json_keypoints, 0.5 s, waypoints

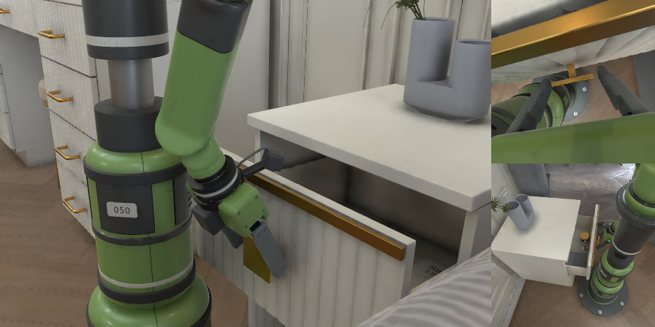R 177 91 111, 0 46 -89, 100 1 0, 83. Camera 670 -299 496, -74 56 -37, 60 80 0
{"arm": {"points": [177.4, 36.3, 217.3, 125.5, 90.9, 110.6, 228.4, 91.7, 110.6]}}

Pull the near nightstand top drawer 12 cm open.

{"arm": {"points": [177.0, -13.0, 267.6, 125.4, 41.2, 160.6, 228.3, 41.4, 160.6]}}
